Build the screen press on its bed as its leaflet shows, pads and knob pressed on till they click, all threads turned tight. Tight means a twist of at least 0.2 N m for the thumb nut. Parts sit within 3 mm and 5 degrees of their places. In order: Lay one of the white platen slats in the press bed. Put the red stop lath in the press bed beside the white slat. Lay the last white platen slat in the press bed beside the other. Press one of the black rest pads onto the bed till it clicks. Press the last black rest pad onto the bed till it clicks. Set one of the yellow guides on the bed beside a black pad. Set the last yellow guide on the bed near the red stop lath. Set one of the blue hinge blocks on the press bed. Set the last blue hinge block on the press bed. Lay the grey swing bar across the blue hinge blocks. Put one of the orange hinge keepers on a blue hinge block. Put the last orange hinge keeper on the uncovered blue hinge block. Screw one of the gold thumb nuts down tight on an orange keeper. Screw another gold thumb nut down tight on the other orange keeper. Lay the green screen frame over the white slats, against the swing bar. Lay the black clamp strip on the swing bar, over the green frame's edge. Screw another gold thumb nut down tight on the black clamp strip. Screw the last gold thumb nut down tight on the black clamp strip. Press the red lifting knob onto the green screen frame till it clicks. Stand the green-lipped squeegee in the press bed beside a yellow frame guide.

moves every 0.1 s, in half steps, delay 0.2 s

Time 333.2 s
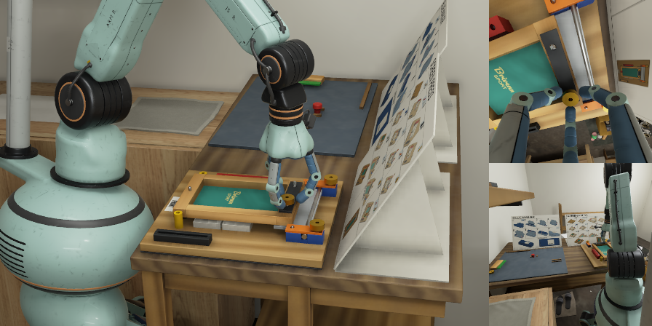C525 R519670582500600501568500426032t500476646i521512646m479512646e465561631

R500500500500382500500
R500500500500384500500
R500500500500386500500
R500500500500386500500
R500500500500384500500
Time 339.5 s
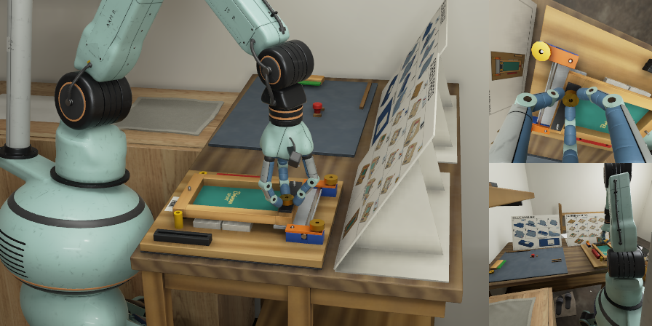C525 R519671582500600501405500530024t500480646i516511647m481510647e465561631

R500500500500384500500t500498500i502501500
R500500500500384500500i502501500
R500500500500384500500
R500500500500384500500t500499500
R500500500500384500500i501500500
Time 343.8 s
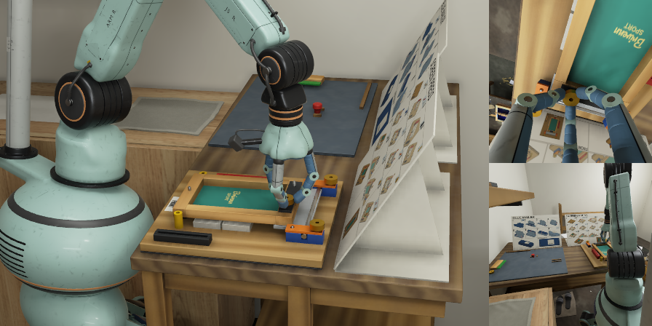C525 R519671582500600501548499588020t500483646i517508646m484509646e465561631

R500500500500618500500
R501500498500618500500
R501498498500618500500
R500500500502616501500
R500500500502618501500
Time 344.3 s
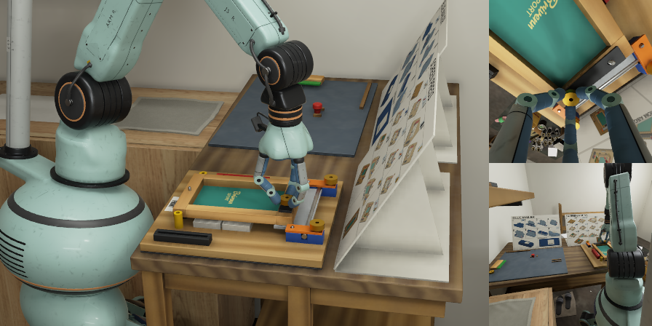C525 R519671582500600501600500496020t500482646i517508647m484509646e465561631

R500498500500620500500
R500500500499618502500i481493490
R500500500500618500500
R501498498500616500500
R501500498500618500500
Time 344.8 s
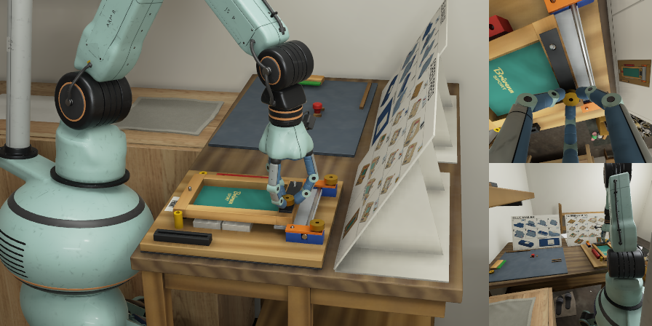C525 R519671582500600501530501405020t500482646i516509646m484509646e465561631

R500500500500618500500
R500498500500618500500
R500500500500618500500
R500500500500618500500
R500498500500618500500
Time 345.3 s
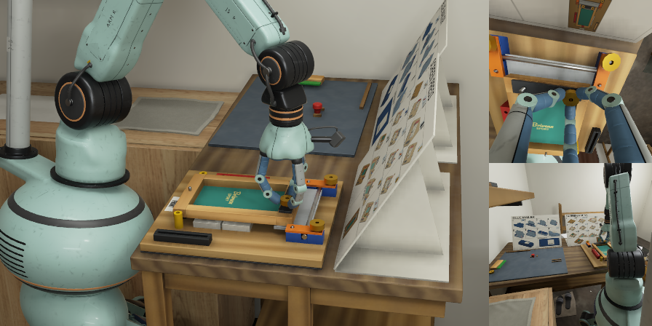C525 R519671582500600501436500424020t500482646i516509646m484508646e465561631

R500500500500616500500
R499500502500616500500
R499498502500610500500i483492491
R500498500500570500500
R500500500500524500500
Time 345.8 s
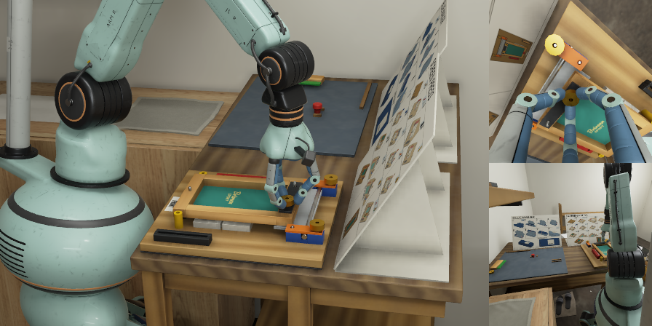C525 R519671582500600500406500534020t500482646i516509646m484508646e465561631

hold
hold
R500498500500490500500t500509496i487494493m512495494
R500498500500474500500t500503499i495498498m504498498
R500500500500438500500t500499500i501500500m499501500
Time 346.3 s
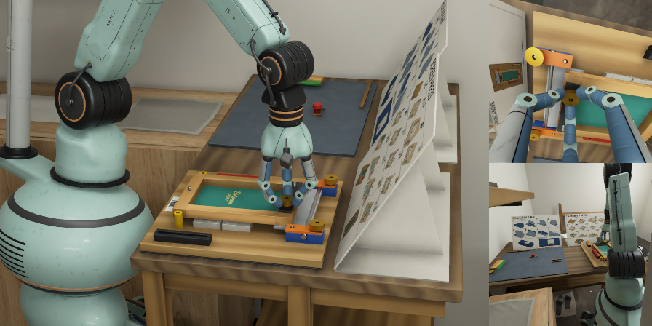C525 R519671582500600500414500551020t500482646i516509646m484508646e465561631

R500500500500402500500t500497500i503501500m498502500
R500500500500388500500t500496500i504501500m497502500
R500500500500384500500
R500500500500382500500i502501500
R500500500500382500500t500499500m499501500
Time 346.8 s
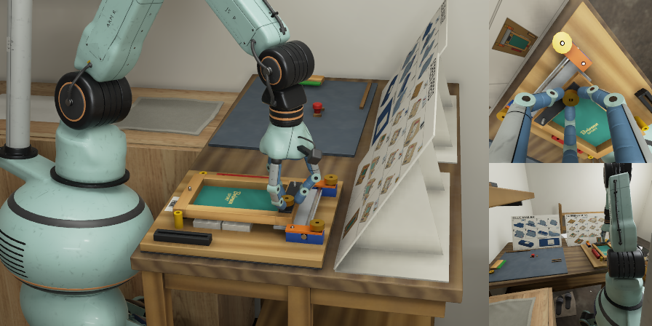C525 R519671582500600500401500489027t500479646i519511647m481510646e465562631

R500500500500384500500t500499500
R500500500500386500500t500498500i500501500
R500500500501384498500
R500500500501384498500m500501500
R498500499500384500500
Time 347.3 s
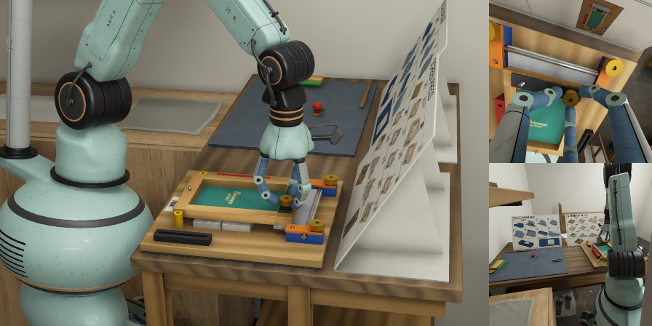C525 R519671582500600500466500406031t500477646i521512647m479511646e465562631

R500500500500384500500
R500500500500384500500
R500500500500382500500
R500500500500384500500
R500500500500384500500
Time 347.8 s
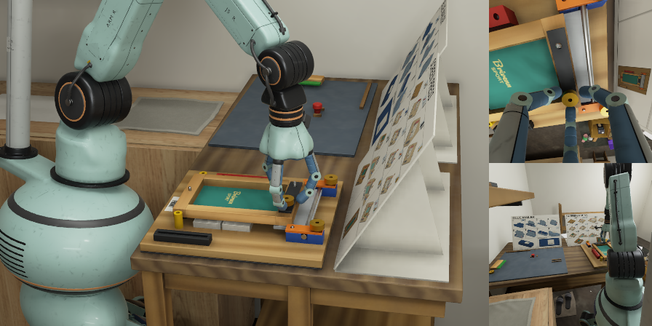C525 R519671582500600501575500434032t500476646i521512647m480512646e465562631

R500500500500384500500
R500500500500382500500
R500500500500384500500
R500500500498384499500
R500500500498384499500
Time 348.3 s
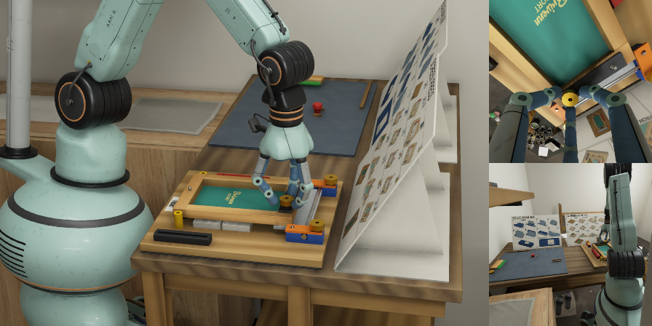C525 R519671582500600501593500538032t500476646i521512647m480512646e465562631

R500500500500384500500
R500500500500384500500
R500500500500386500500
R500500500500386500500
R500500500500392500500
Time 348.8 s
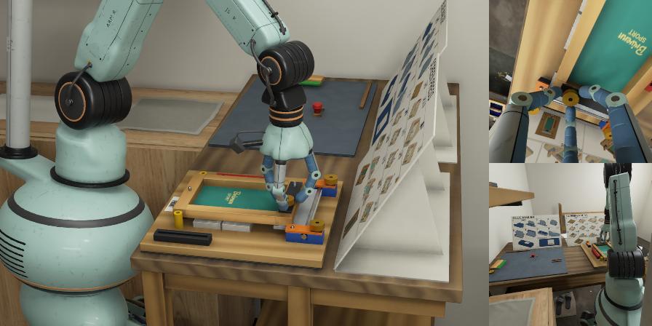C525 R519671582500600501518499598032t500476646i521512647m480512646e465562631

R500500500500432500500
R500500500500476500500
hold
hold
Rt500504500i495497500m504498500
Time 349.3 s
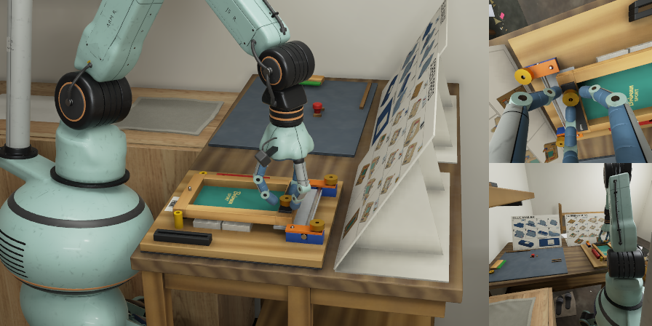C525 R519671582500600501448499585032t500476646i521512647m480512646e465562631

hold
Rt500504500m504498500
Rt500504500i495497499m504497500
Rt500504500i499500499m500499500
Rt500501500i496498499m503498499
R500500500t500505497i490494495m509495495
Rt500510495i484490492m515491492
R500500500500508500500t500512494i483490490m517491491
R500498500500550500500
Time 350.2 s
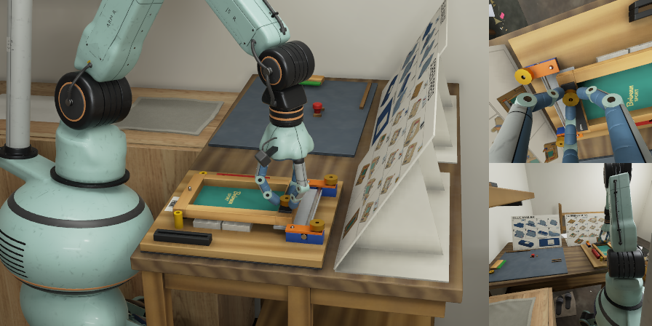C525 R519671582500600501448499585022t500481646i516509647m484509646e465562631

R500498500500594500500
R500498500500614500500m515492492
R500498500500618500500
R500498500500618500500
R500498500500618500500
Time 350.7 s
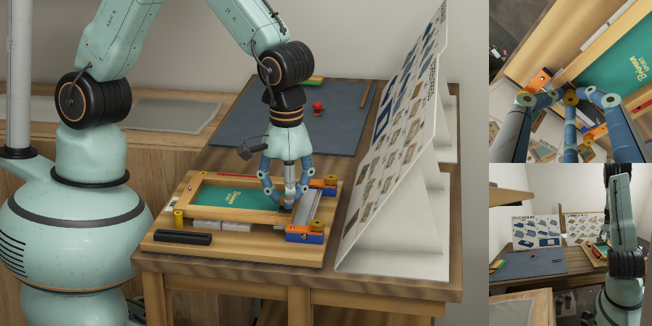C525 R519671582500600501504499600020t500482646i516508647m485509646e465562631

R500498500500618500500
R500500500500618500500
R499500502500618500500
R499498502502620501500
R500498500502618501500
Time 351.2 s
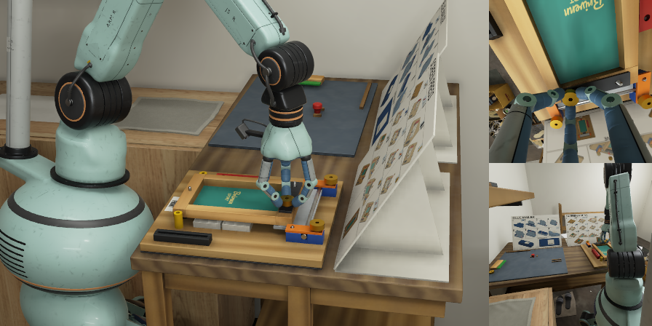C525 R519671581500600500595500530020t500481646i516508646m485509646e465561631

R500498500500616500500
R500498500500620500500
R500498500500618500500
R500498500500618500500
R500498500500618500500
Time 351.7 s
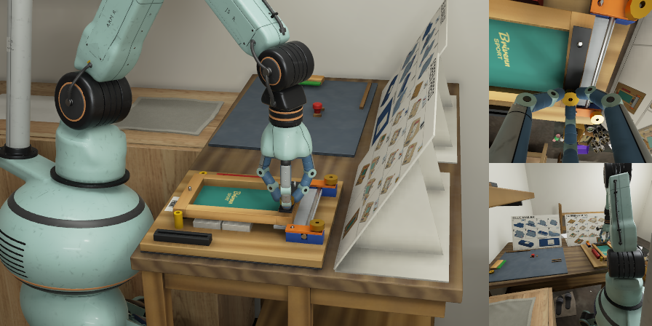C525 R519671582500600501577500436020t500481646i516508646m485509646e465562631

R500498500500620500500
R500498500500620500500
R500498500500618500500
R500498500500618500500i483492491m515493492
R500498500500618500500
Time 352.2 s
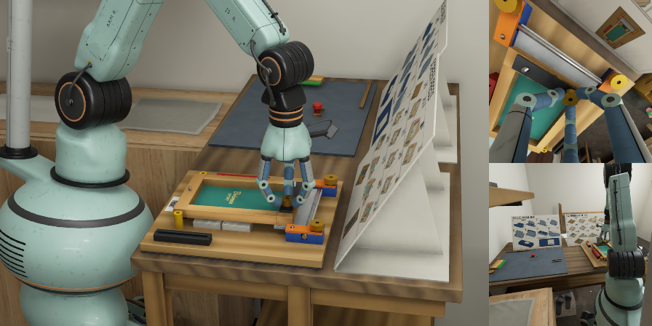C525 R519671582500600501465501406020t500481646i516508646m485509646e465562631

R500498500500618500500
R500498500500618500500
R500498500500618500500
R500498500500616500500
R500498500500610500500
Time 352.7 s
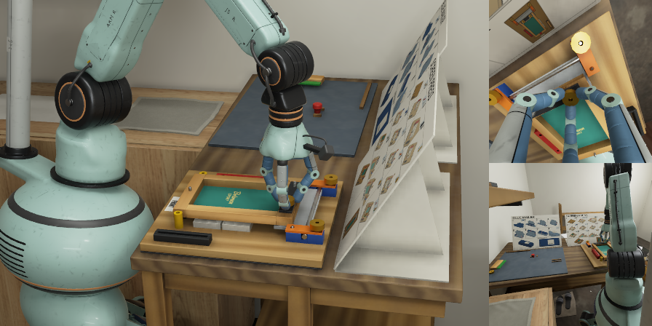C525 R519671582500600501400500491020t500482646i516508647m485509646e465561631

R500498500500570500500
R500498500500524500500
hold
hold
hold
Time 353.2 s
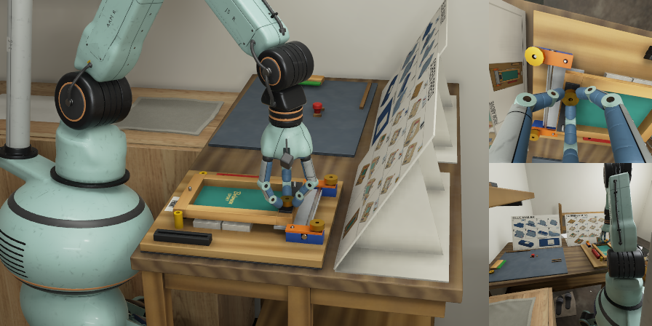C525 R519671582500600500414500552020t500482646i516509647m485509646e465561631

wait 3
R500496500500490500500t500506498i491496496m508496497
R500496500500474500500t500499500i499500500m501500500
R498498499500440500500t500498500i502501500m498501500
R500498500500404500500t500496500i504501500m497502500
R500498500500388500500m498502499
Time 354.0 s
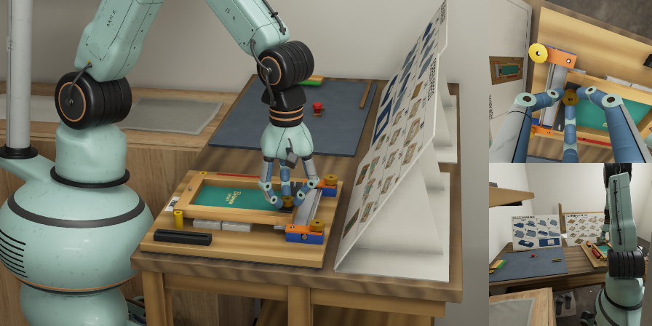C525 R519671582500600500405500530024t500480646i517510647m482509647e465561631

R500500500500384500500
R500500500500384500500i502501500m499501500
R500500500500384500500m499501500
R500500500500384500500t500499500m499501500
R500500500500382500500m499501500
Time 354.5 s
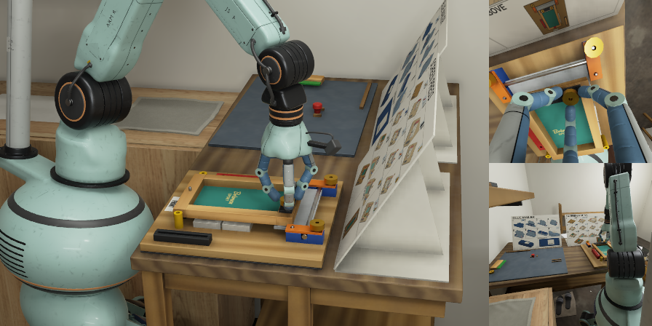C525 R519671582500600500428500430030t500477646i521511647m481511646e465561631

R500500500500382500500
R500500500500384500500
R500500500500384500500
R500500500500386500500
R500500500500384500500
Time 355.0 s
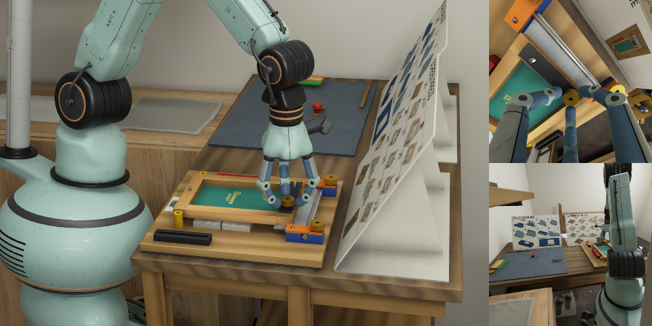C525 R519671582500600500530500405032t500476646i521511647m480512646e465561631

R500500500500382500500
R500500500500382500500
R500500500500384500500
R500500500500386500500
R500500500500384500500
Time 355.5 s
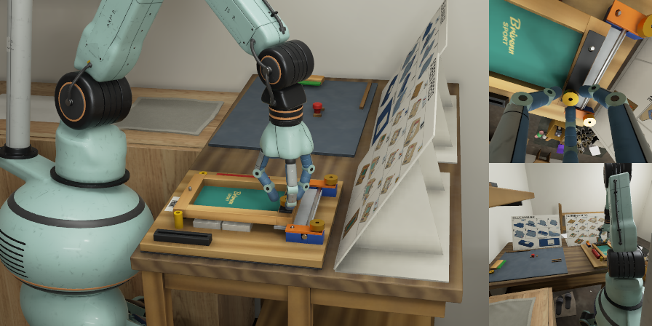C525 R519671582500600500599500483032t500476646i521511647m480512646e465561631

R500500500500384500500
R500500500500384500500
R500500500500386500500
R500500500500384500500
R500500500500384500500
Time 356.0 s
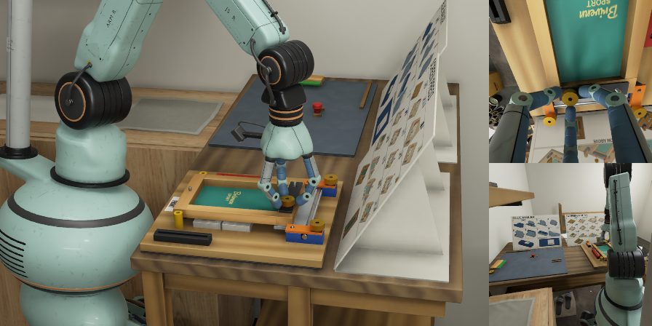C525 R519671582500600501560499580032t500476646i521511647m480512646e465561631

R500500500500386500500
R500500500498384499500
R500500500498390499500
R500500500500434500500
R500500500500476500500
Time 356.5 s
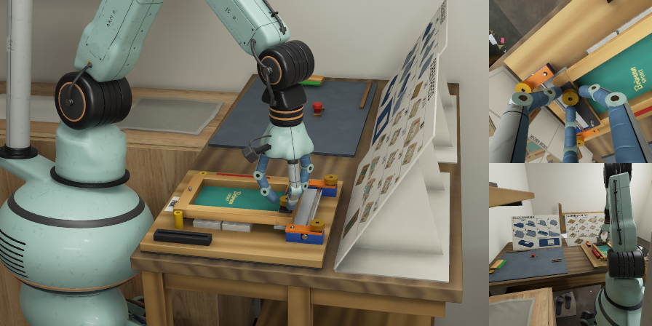C525 R519671582500600500458500591032t500476646i521511647m480512646e465561631

hold
hold
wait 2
R500502500
hold
hold
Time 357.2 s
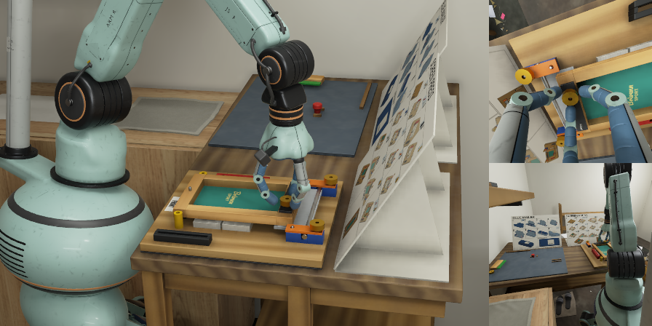C525 R519671582500600500448500586032t500476646i521511647m480512646e465561631

hold
Rt500504500i494498499m503498500
hold
Rt500504501i495498500m503498501
Rt500504500i496498500m503498500
Rt500502500i501500500m504498500
Ri498499499m501499499
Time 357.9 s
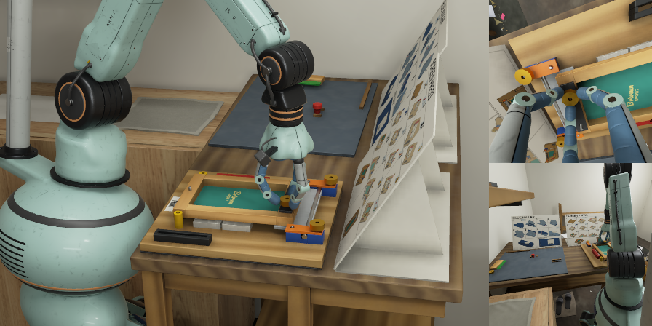C525 R519671582500600500448500586024t500480647i517510647m482510647e465562631

Rt500510496i487492494m512493494
Rt500517492i479487487m520488488
R500500500500524500500t500517491i479487487m520488488
R500500500500570500500
R500500500500600500500
R500500500500610500500t500517491i479487486m520487487
R500500500500612500500t500520490i476485484m522485485
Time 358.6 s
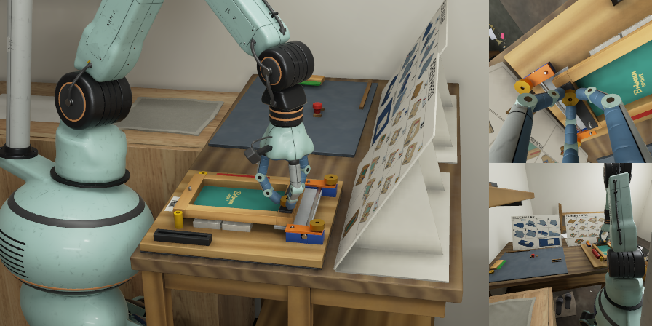C525 R519671582500600500490500600020t500482646i515509646m485510646e465562631

R500500500502610501500t500522488i474484481m525484482
R500500500502612501500t500523487i473483480m526483481
R498500499500612500500
R498500499500610500500
R500500500500610500500
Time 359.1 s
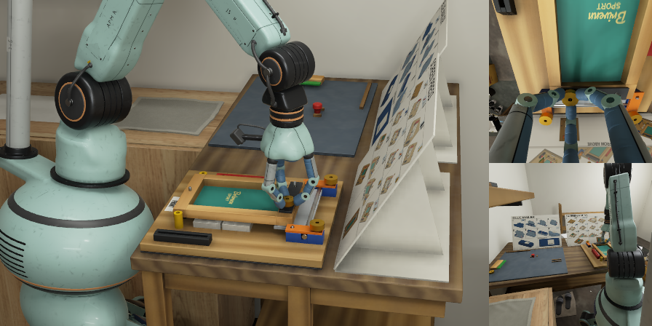C525 R519671582500600501575500566019t500482646i514509646m485510646e465562631

R500500500500610500500
R500500500500612500500
R500500500500610500500
R500500500500610500500
R499500502500610500500
